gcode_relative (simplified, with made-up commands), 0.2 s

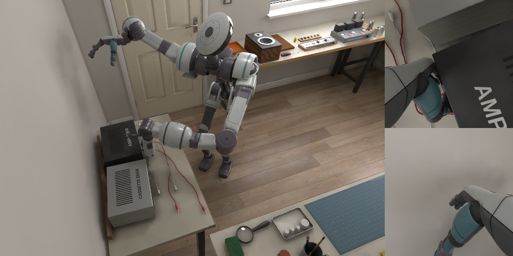R 494 -535 553, 75 -12 -65, 0 -98 19, 119, tips 21 -14 152, 30 130 154, 6 130 155. L 628 -268 35, -40 -58 -71, -42 -58 70, 0, tips 21 -44 133, 28 -71 136, 9 -56 78. Base. Camera 1464 498 1277, -64 -32 -70, -42 91 -4

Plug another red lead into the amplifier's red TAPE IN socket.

T2 G91 G1 X-0.8 Y1.2 Z0.2 A0.0 B0.0 C0.0 S1.5
T2 M100 (thumb) -0.5 3.5 0.3
T2 M100 (index) -0.7 -3.4 0.2
